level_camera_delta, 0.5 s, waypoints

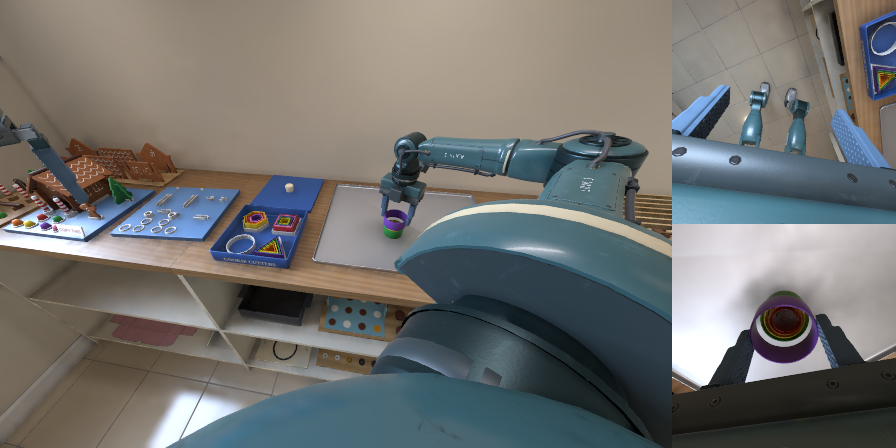R 179 413 526, 0 100 0, 80 0 -59, 67. L -385 160 211, 0 100 0, 70 0 72, 110. Base. Head -46 40. Camera 482, 0 64 77, 100 0 0

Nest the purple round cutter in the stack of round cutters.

R500534499500500500496 B500500500
